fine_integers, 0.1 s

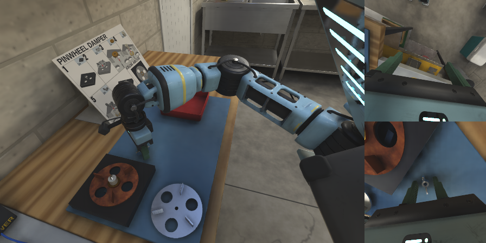R 604 -320 26, 0 0 -100, 63 -77 0, 40. L 422 192 166, 0 0 -100, 0 100 0, 110. Base. Camera 414 64 510, 10 -74 -67, -99 -10 -4
60408,-32012,2566,-29570,-10543,7,3972,42154,19221,16649,-3,31413,-4,11000,0,0,0

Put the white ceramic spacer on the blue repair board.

60409,-32014,3066,-29558,-10535,7,3972,42156,19224,16647,-4,31414,-4,11000,-7,-4,0
